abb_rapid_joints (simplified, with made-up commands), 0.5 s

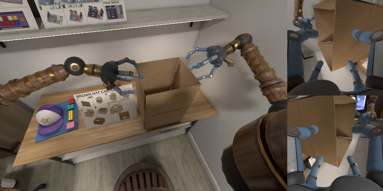R joints 76 69 -69 85 131 -101 -27, 605 -424 449, -7 89 -45, 73 35 59, 129, tips 0 -75 179, 75 0 179, 0 74 179, -75 0 179. L joints 54 81 -90 124 109 -36 18, 577 -47 447, 5 -89 -45, -77 25 -59, 130, tips 0 75 179, 75 0 179, 0 -75 179, -75 0 179. Torso joints 418. Base. Camera 111 -16 876, 61 -11 -78, -18 -98 0
T_ROB_R: MoveAbsJ [76.0,69.2,-68.8,84.6,131.1,-100.7,-26.9], v10, fine, tool0;
T_ROB_R: g_MoveTo 129.3;
T_ROB_R: Set_thumb [0.0,-74.9,178.7];
T_ROB_R: Set_index [74.8,-0.1,178.9];
T_ROB_R: Set_middle [0.4,74.0,178.8];
T_ROB_R: Set_ring [-74.5,-0.5,178.5];
T_ROB_L: MoveAbsJ [54.3,80.9,-89.8,123.8,109.1,-36.2,18.5], v10, fine, tool0;
T_ROB_L: g_MoveTo 130.2;
T_ROB_L: Set_thumb [0.0,75.1,179.1];
T_ROB_L: Set_index [74.6,0.1,178.9];
T_ROB_L: Set_middle [-0.4,-74.7,178.7];
T_ROB_L: Set_ring [-74.9,-0.2,178.5];
Set_torso [417.7];
Set_base [0.0,0.0,0.0];

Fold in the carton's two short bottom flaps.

T_ROB_R: MoveAbsJ [75.7,69.2,-67.9,85.5,130.5,-100.7,-28.9], v20, fine, tool0;
T_ROB_R: g_MoveTo 129.1;
T_ROB_R: Set_thumb [0.0,-75.5,178.6];
T_ROB_R: Set_index [74.7,-0.4,178.5];
T_ROB_R: Set_middle [0.3,74.4,178.8];
T_ROB_R: Set_ring [-74.6,-0.4,178.4];
T_ROB_L: MoveAbsJ [52.8,82.5,-89.0,123.8,107.6,-36.3,18.1], v20, fine, tool0;
T_ROB_L: g_MoveTo 130.3;
T_ROB_L: Set_thumb [0.0,75.0,178.4];
T_ROB_L: Set_index [74.1,0.2,178.9];
T_ROB_L: Set_middle [-0.3,-75.3,179.0];
T_ROB_L: Set_ring [-75.0,-0.2,178.4];
Set_base [0.2,0.1,0.0];
